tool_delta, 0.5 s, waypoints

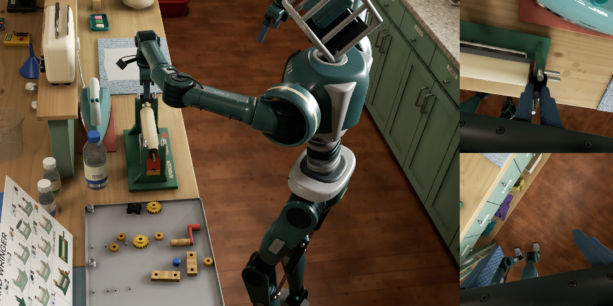R 238 1092 1952, -23 96 12, 50 1 87, 110. L -172 1231 1710, 0 100 1, -14 -1 99, 12. Base. Camera 2286, 6 65 76, 100 -9 0

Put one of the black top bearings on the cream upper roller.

R500500500 L500501510500500500488 B500500500
